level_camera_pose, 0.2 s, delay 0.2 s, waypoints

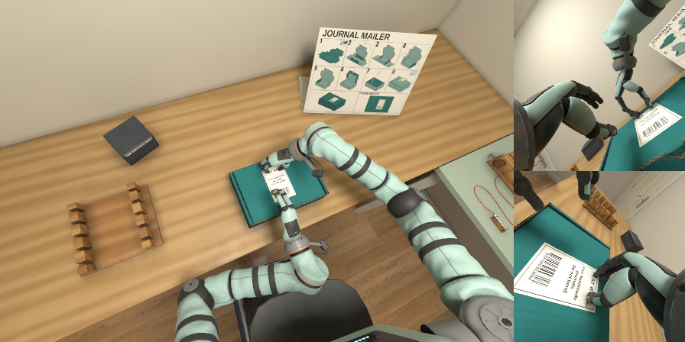R 116 686 280, 0 100 0, -100 0 -4, 28, tips 10 20 104, 18 60 106, 3 62 106. L 115 626 162, -30 60 74, 25 80 -55, 46, tips 13 -10 105, 18 -69 105, 3 -69 106. Base. Camera 774, 8 93 37, 100 -9 0
R529671320500600500400500496028t500500500i500500500m500500500 L529656290470560574525580445046t500500500i500500500m500500500 B500500500

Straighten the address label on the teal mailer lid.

R532669315501600500400501496029t503498501i499500500m500499500 L506651293474565571524576439059t500507500i500494500m500493500 B500501499
